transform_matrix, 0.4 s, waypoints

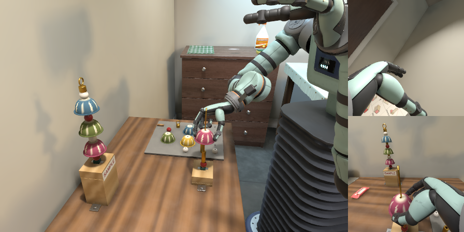R 523 73 147, 41 61 -68, 83 -55 1, 28, tips 12 11 104, 12 66 105, 6 38 53. L 546 315 475, 94 -35 1, -33 -88 -34, 81, tips 13 10 103, 18 -89 104, 3 -90 105. Base. Camera 690 601 483, -13 -88 -45, -99 16 -1
right matrix: 0.370 0.835 0.408 0.523 0.574 -0.550 0.607 0.073 0.731 0.010 -0.682 0.147; gripper: 0.028; thumb: 0.012 0.011 0.104; index: 0.012 0.066 0.105; middle: 0.006 0.038 0.053
left matrix: -0.125 -0.329 0.936 0.546 -0.318 -0.880 -0.352 0.315 0.940 -0.342 0.006 0.475; gripper: 0.081; thumb: 0.013 0.010 0.103; index: 0.018 -0.089 0.104; middle: 0.003 -0.090 0.105
base: 0.000 0.000 0.000

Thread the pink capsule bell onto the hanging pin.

right matrix: 0.370 0.836 0.406 0.522 0.574 -0.549 0.607 0.072 0.730 0.009 -0.683 0.088; gripper: 0.013; thumb: 0.013 0.020 0.103; index: 0.013 0.057 0.104
left matrix: -0.126 -0.329 0.936 0.546 -0.319 -0.880 -0.352 0.315 0.939 -0.343 0.006 0.475; middle: 0.003 -0.089 0.105
